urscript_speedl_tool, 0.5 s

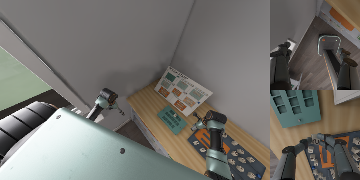R 465 749 172, 0 100 0, 89 0 46, 14, tips 0 -16 145, 12 12 145, -12 17 147. L -162 690 288, 0 100 0, 92 0 -39, 126, tips 0 75 145, 12 -74 147, -12 -74 147. Base. Camera 844, 0 81 58, 100 0 0

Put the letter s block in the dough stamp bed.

speedl(in_tool([0.172, -0.018, 0.021, 0.01, 0.01, -0.26]), a=5) # right
rq_move(230) # right
set_thumb([0.000, -0.005, 0.002]) # right
set_index([0.000, 0.000, 0.000]) # right
set_middle([0.000, 0.005, 0.001]) # right
speedl(in_tool([0.000, -0.001, 0.000, 0.00, 0.00, 0.00]), a=5) # left
rq_move(0) # left
set_thumb([0.000, 0.000, 0.000]) # left
set_index([0.000, 0.000, 0.000]) # left
set_middle([0.000, 0.000, 0.000]) # left
set_base([0.000, 0.000, 0.000])
